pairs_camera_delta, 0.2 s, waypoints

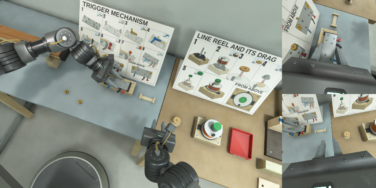R 69 117 722, 11 -41 91, 97 24 -1, 24. L -114 -58 878, 56 52 64, -31 85 -42, 41. Base. Camera 843, 9 -41 -91

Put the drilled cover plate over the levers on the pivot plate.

R: position x=+0 y=+0 z=+0 rotation rx=+0.3 ry=-0.2 rz=-0.4 | L: position x=+0 y=+0 z=+0 rotation rx=+0.1 ry=-0.1 rz=-0.4 grip=+4 | base forward=+0 left=+0 turn_left=+0.0
